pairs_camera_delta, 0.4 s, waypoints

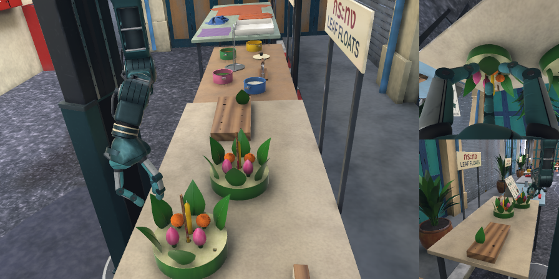R -143 134 797, 40 89 23, 86 -45 24, 43, tips 0 -30 152, 26 15 152, -26 15 152. Base. Camera 629, -8 -86 -50

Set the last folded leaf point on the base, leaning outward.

position x=+18 y=-59 z=-6 rotation rx=+1.8 ry=-4.1 rz=-3.3 grip=+1 thumb thumb_x=+0 thumb_y=+0 thumb_z=+0 index index_x=+0 index_y=+0 index_z=+0 middle middle_x=+0 middle_y=+0 middle_z=+0
